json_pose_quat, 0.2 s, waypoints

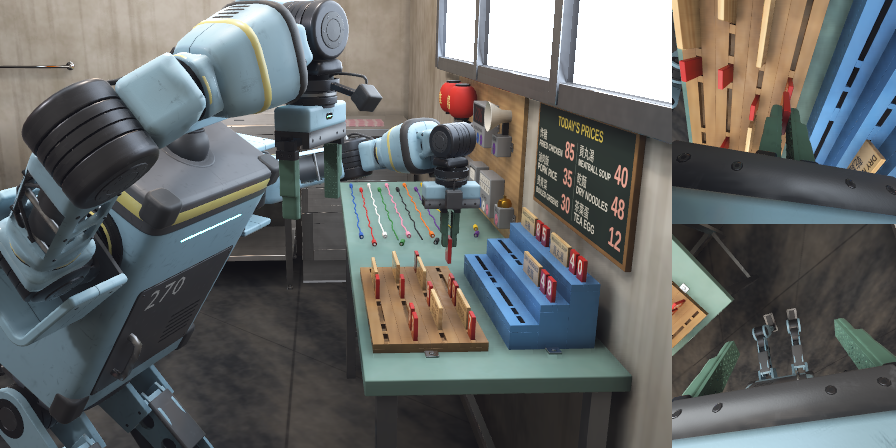R 415 -120 333, 0 0 -100, 0 -100 0, 110. L 448 450 120, 0 -1 -100, 90 43 0, 7. Base. Camera 795 -901 541, -39 88 -27, 91 41 -1
{"right": {"position": [0.415, -0.120, 0.333], "rotation": [0.000, 1.000, 0.000, 0.000], "gripper": 0.110}, "left": {"position": [0.448, 0.450, 0.120], "rotation": [0.003, 0.536, 0.844, -0.002], "gripper": 0.007}, "base": [0.000, 0.000, 0.000]}

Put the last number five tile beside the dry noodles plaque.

{"left": {"position": [0.495, 0.474, 0.129], "rotation": [0.002, 0.536, 0.845, 0.000], "gripper": 0.000}}
